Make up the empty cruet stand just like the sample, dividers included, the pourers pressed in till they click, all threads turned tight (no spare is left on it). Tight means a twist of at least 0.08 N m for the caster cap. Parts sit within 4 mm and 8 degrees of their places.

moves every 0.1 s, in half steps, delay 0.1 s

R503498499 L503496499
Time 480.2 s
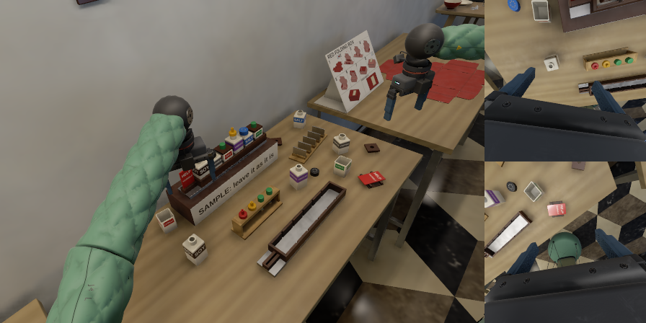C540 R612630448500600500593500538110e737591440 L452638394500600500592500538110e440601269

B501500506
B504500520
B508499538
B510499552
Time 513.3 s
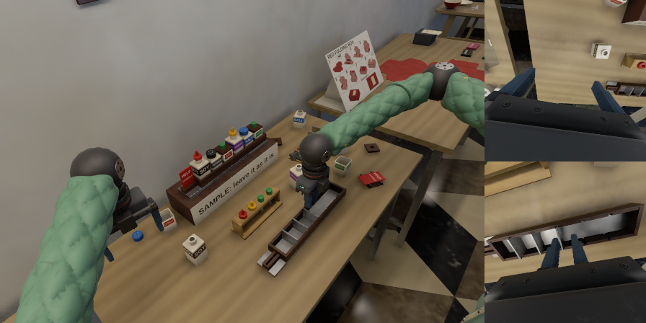C540 R538681414500600500568500573024e651614469 L425638349500600500580500560110e446602226

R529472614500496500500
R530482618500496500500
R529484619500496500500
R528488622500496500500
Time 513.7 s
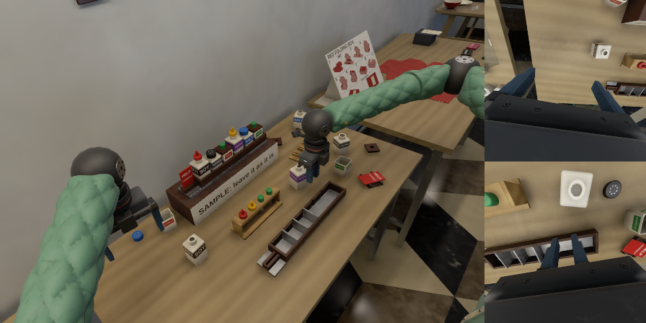C540 R543677439500600500566501575024e666613471 L425638349500600500580500560110e446601226

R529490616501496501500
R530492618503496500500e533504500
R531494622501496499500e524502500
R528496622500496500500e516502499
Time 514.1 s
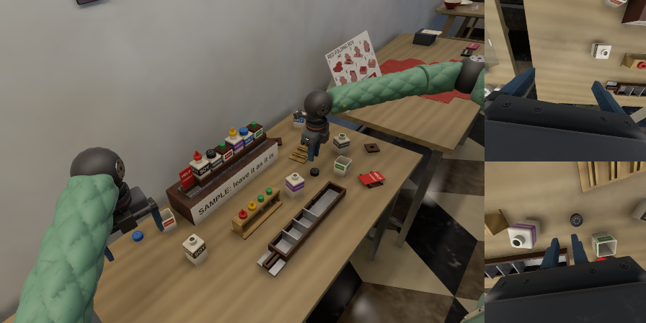C540 R550675467500600500564500577024e676613471 L425638349500600500580500560110e446601225

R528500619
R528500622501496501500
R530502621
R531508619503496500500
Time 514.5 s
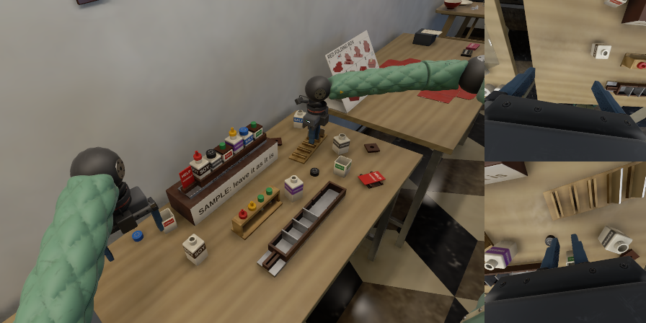C540 R554676490499600499562501579024e680614471 L425638349500600500580500560110e446601225

R529510614501496499500
R524514602501496499500
R519518588e474510501
R514524560501498501500
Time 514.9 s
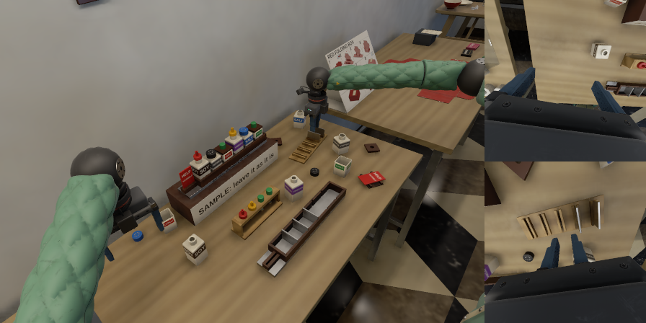C540 R559680512500600499560500580024e679616471 L425638349500600500580500560110e446601225

R511526536
R507526517
R504522504
R501516499
